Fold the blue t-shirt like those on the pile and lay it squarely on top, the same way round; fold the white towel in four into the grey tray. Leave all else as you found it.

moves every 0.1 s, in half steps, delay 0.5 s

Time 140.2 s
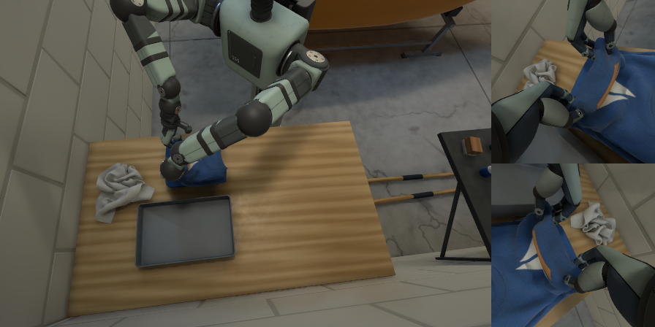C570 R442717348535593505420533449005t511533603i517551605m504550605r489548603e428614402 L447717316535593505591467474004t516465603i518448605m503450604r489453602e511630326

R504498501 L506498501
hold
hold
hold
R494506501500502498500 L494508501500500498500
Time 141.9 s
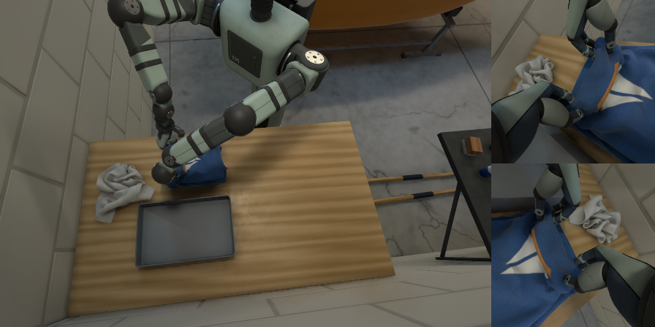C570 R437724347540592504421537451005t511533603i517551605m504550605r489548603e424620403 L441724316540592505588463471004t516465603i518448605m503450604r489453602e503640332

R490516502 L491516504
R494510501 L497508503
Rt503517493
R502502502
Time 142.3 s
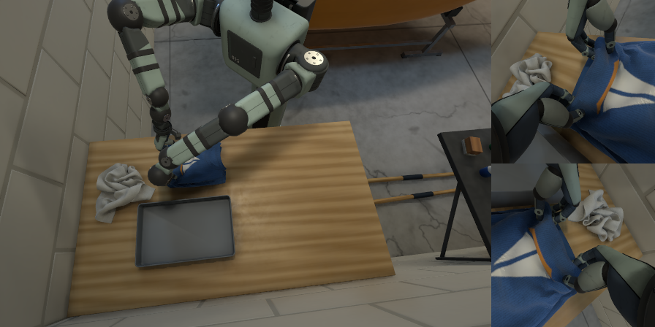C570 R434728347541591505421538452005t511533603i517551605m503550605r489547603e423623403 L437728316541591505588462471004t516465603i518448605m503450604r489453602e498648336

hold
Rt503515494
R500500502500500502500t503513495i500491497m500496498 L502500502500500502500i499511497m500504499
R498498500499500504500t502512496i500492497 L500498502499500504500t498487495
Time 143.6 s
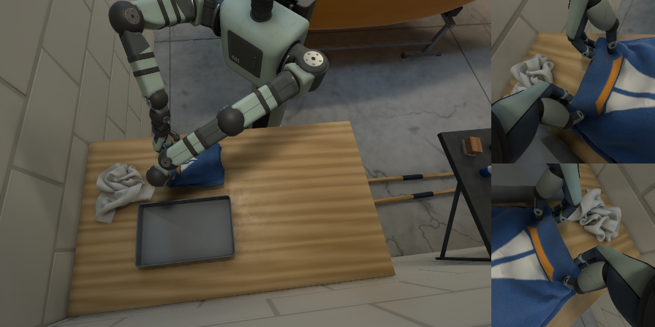C570 R431731347538593504419535452010t512530604i517552605m503551605r489549602e422625402 L434731316538592504589465470008t516469604i517448605m503449604r489450602e496654338

R496498501499500506500t500499500m500502500r500502500 L498496502499500506500t501499500i500499500m500498500r500498500
R496498501499500506500t500497500i500505500m500505500r500505500 L498496500499500506500t501501500i500496500m500495500r500495500
R496496499499500506500t500495500i500507500m500507500r500507500 L498496502497500507500t501504500i500493500m500493500r500493500
R494494499498500509500t500493500i500508500m500508500r500508500 L494496501498500509500t501507500i500492500m500492500r500492500
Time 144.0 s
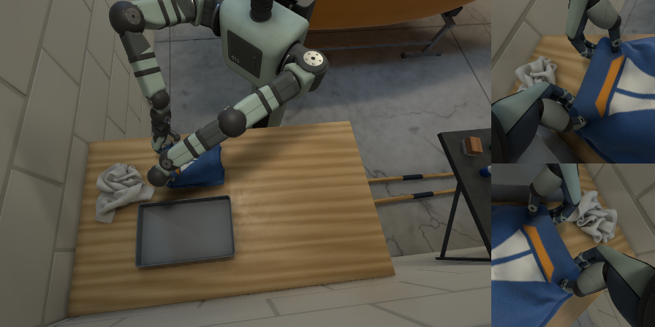C570 R429730347533594503418531452020t513522604i517555605m503555605r490556602e423625401 L432731316533594504590469470021t512479605i517444605m503445605r490445602e498652336

R490494500499500513500 L490494500499500513500
R485494499499500515500 L488494501499500513500t500503500
R485494499499500513500 L488492501499500515500
R485494499497500513500 L488494501499500515500
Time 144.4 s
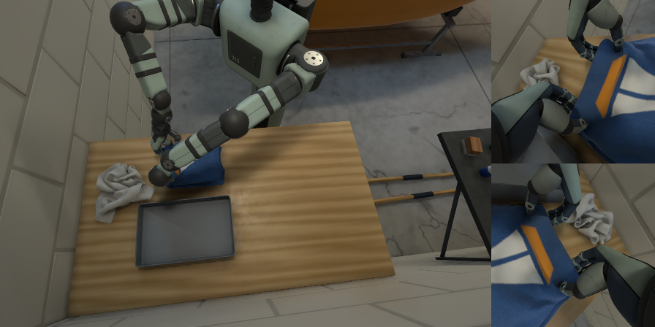C570 R428730347529596503416527452028t513519604i517559605m503559605r490559602e424624400 L431730315529596503592473470027t512482605i517441605m503441605r490441602e499650335

R485496499497500513500 L487494499499500513500
R485496499499500513500 L486494501499500513500
R486492501499500513500 L487490499499500513500
R494480501499500513500 L494480501498500511500
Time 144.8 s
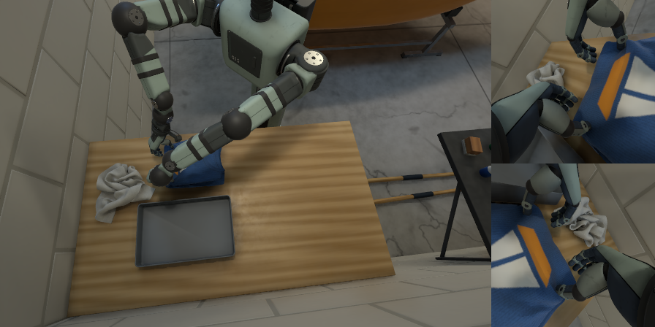C570 R426729347523597503415521452041t513513604i517566605m503566605r490566602e426624399 L429730315523597502593479470041t513488605i518434605m503434605r490433602e501649333

R502468502500500510500 L503468503498500511500
R505462503500500508500 L507460505498500509500e522476479
R507462503499500506500 L509460502500500508500
R504462501500500508500 L507460503500500508500
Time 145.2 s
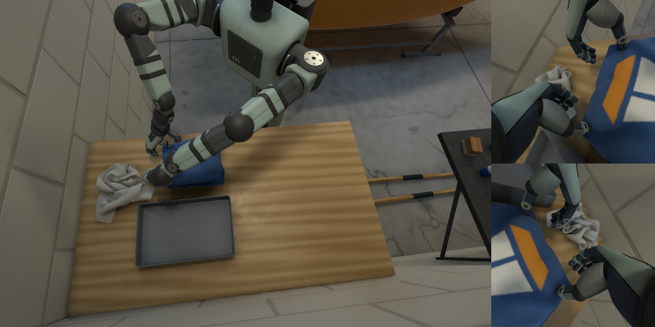C570 R421729346512599501413511452042t513512604i517566605m503567605r490567602e428623397 L425728315512599501595489470042t513488605i518434605m503433605r490433602e502649331

R504464501500500508500 L504464501499500506500
R504476501 L502476502
L503490503500500502500
hold
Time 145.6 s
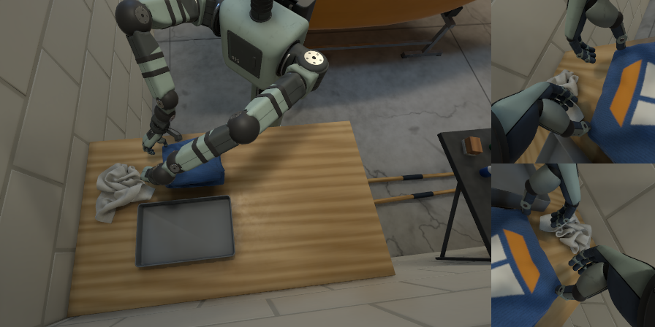C570 R420724346505600501413505452042t513512604i517566605m503567605r490567602e431619397 L424724315506600500595495470042t513488605i518434605m503433605r490433602e506645328

hold
hold
L502500502 B505497503
B513492509
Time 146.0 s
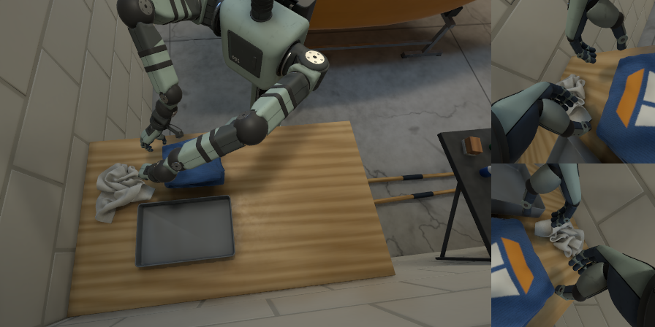C570 R421716346500600500412500452042t513512604i517566605m503567605r490567602e434614397 L424716314501600500596499471042t513488605i518434605m503433605r490433602e510640325

B523486516
B532481521
B540477526
B545474529
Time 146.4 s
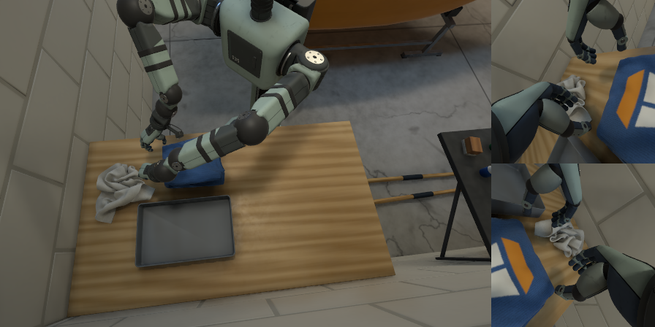C570 R421716346500600500412500452042t513512604i517566605m503567605r490567602e434614397 L424716315500600500596500471042t513488605i518434605m503433605r490433602e510640325

B547472531
R503496505498500500500 B549472533
B547473532
R502498502 B544474529
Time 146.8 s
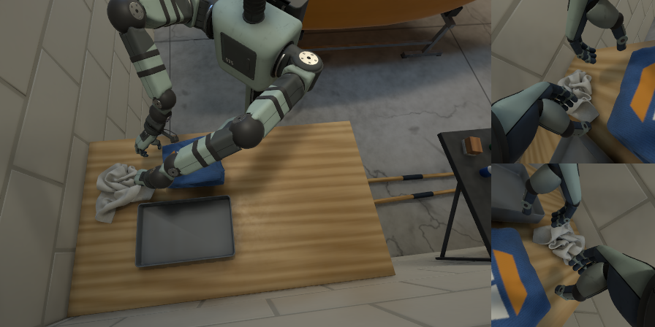C570 R415716338500600500415500448042t513512604i517566605m503567605r490567602e426615390 L420716307500600500597500475042t513488605i518434605m503433605r490433602e504640321

B539477526
B533481522
B524486516
B514491510
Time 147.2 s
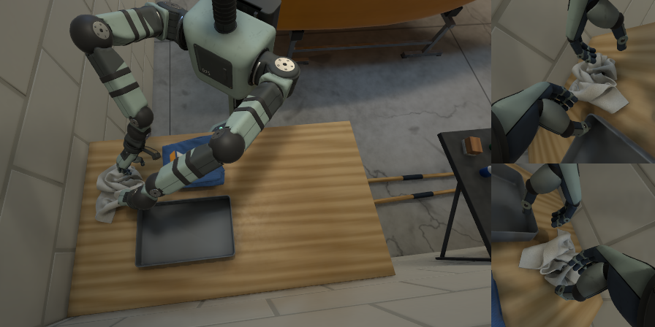C570 R402716320500600500420500440042t513512604i517566605m503567605r490567602e408615372 L410716289500600500599500484042t513488605i518434605m503433605r490433602e493640311

hold
hold
hold
hold
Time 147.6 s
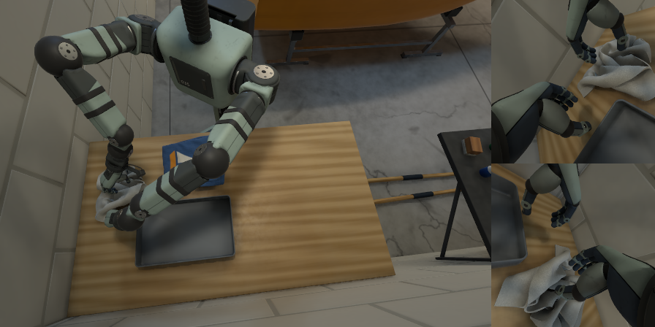C570 R392717303500600500425500434042t513512604i517566605m503567605r490567602e395614356 L402717273500600500600500491042t513488605i518434605m503433605r490433602e485640301

hold
hold
hold
hold
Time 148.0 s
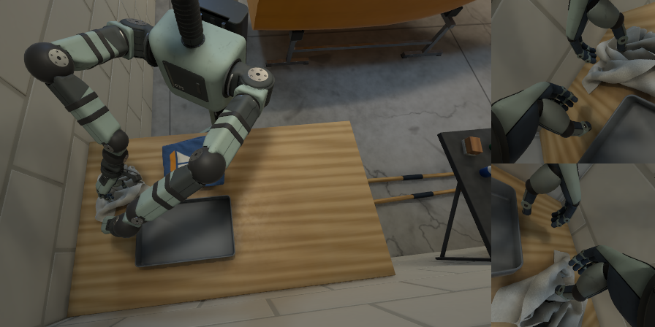C570 R391716299500600500426500433042t513512604i517566605m503567605r490567602e392614353 L401716270500600500600500493042t513488605i518434605m503433605r490433602e483639299

hold
hold
R477492499500488500500t500501500 L518496525500488500500
R452486499500476500500i500499500m500499500r500499500 L533492548500476500500
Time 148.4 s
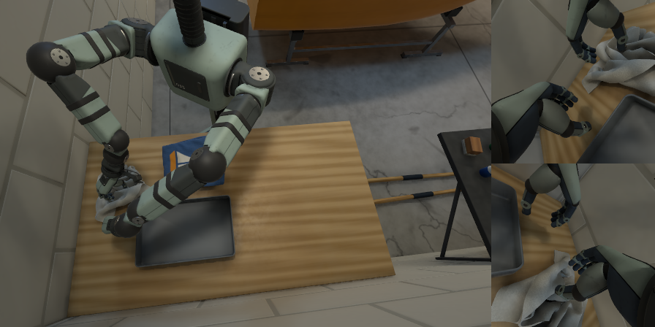C570 R391716299500600500426500433042t513512604i517566605m503567605r490567602e392615353 L402716270500600500600500493042t513488605i518434605m503433605r490433602e483640299

R442480499500470500500 L540486559500472500500
R444480498500470500500m501500500 L539486561500472500500
R444482498500470500500m500499500 L540488557500472500500
R445484494500470500500t500501500i500499500r500499500 L537492555500472500500
